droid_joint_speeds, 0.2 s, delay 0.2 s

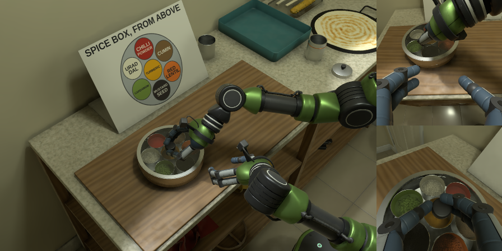R joints -27 26 73 40 -65 55, 692 149 94, 72 29 -63, 52 -83 21, 17, tips 0 -18 145, 12 10 144, -12 23 147. L joints 12 -11 127 54 -96 51, 506 169 141, 74 -21 -64, -37 -92 -12, 62, tips 0 40 145, 12 -38 147, -12 -40 147. Torso joints 648. Camera 304 726 990, 32 -57 -76, -87 -48 -1

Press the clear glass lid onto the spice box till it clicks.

[0.00, 0.01, -0.03, 0.01, 0.01, -0.01, 0.98, 0.000, -0.024, 0.015, 0.000, 0.018, 0.009, 0.000, 0.021, 0.007, 0.00, 0.01, -0.02, 0.00, 0.00, 0.00, 0.51, 0.000, 0.000, 0.000, 0.000, 0.000, 0.000, 0.000, 0.000, 0.000, 0.001]
